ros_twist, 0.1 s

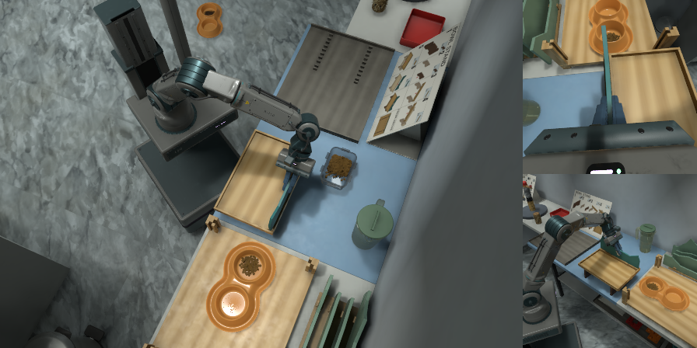R 614 134 154, 29 -52 -80, -86 -50 1, 7. Base. Camera 1022 -195 1502, -34 20 -92, 57 82 -4

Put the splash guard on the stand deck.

twist: {linear: {x: -0.004, y: 0.006, z: -0.015}, angular: {x: -0.10, y: -0.05, z: 0.01}}
gripper: {position: 0.000}
cmd_vel: {linear: {x: 0.000, y: 0.000}, angular: {z: 0.00}}
